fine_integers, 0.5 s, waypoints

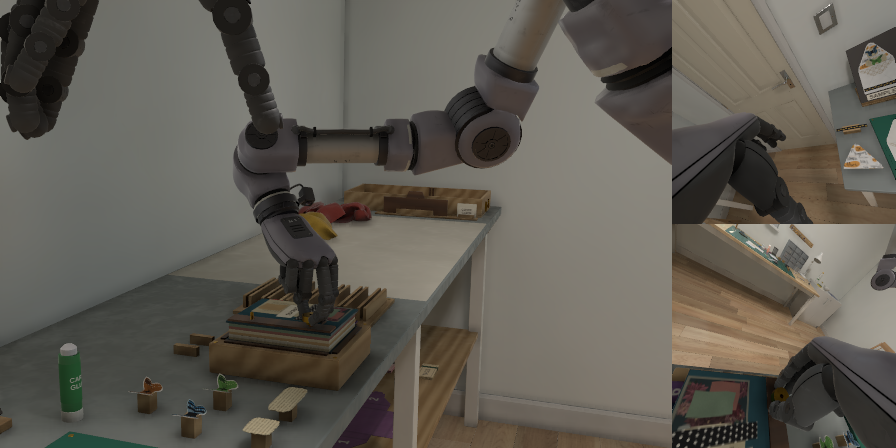R 338 -372 98, -1 2 -100, -48 88 2, 16, tips 15 29 125, 22 60 126, 5 61 125, -12 43 56, -28 40 51. L 527 210 393, 0 -1 -100, -100 0 0, 96, tips 15 12 123, 26 -105 124, 5 -106 125, -16 -106 122, -40 -102 103. Base. Camera 515 620 407, -20 -96 -18, -98 20 1
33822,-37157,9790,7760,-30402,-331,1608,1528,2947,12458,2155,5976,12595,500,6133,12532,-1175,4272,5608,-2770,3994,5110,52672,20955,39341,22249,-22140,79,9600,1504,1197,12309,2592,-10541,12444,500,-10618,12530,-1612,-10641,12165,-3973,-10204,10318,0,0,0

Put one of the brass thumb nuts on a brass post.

33805,-37155,10681,7743,-30404,-340,108,1632,4646,11858,2057,4986,12273,500,5330,12130,-1156,4194,5576,-2730,3928,5156,52666,20982,39344,22248,-22141,75,9600,1500,1194,12310,2592,-10540,12445,500,-10616,12531,-1612,-10641,12165,-3972,-10203,10318,-5,-15,0
